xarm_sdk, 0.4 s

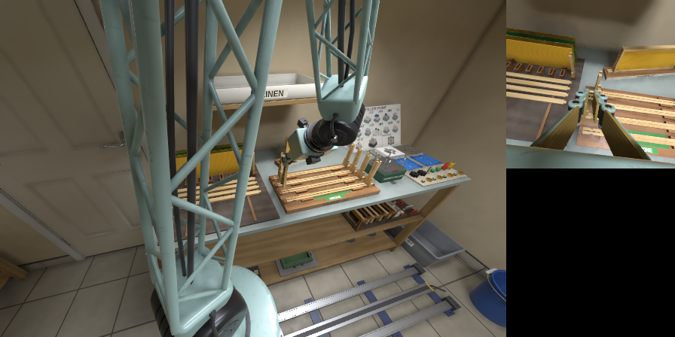R -347 -408 220, 0 -65 -76, -100 1 -1, 9. Base. Head -106 37. Camera -44 126 629, -22 -77 -60, -96 27 0
arm.set_servo_cartesian([-346.7, -407.9, 220.0, -179.4, -40.8, -90.9])
arm.set_gripper_position(43)
base.move(0.0, 0.0, 0.0)
head.move(-105.7, 37.1)

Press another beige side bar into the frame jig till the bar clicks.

arm.set_servo_cartesian([-370.6, -396.4, 206.2, -180.0, -40.1, -90.9])
arm.set_gripper_position(1)
base.move(-0.2, 0.1, 0.0)
